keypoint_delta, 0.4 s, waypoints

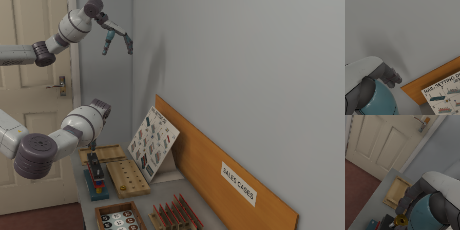R -360 716 1509, 0 100 0, -35 0 94, 20, tips 21 38 153, 34 78 155, 9 77 154. L -279 301 1808, 0 100 0, -89 0 -45, 119, tips 22 14 152, 30 -130 154, 6 -130 154. Base. Camera 888, 2 34 94, 100 -5 0

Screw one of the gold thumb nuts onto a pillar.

R495503503494500515504500488t502522493i498488496m499490496 L500500499500499499500499500 B500500500
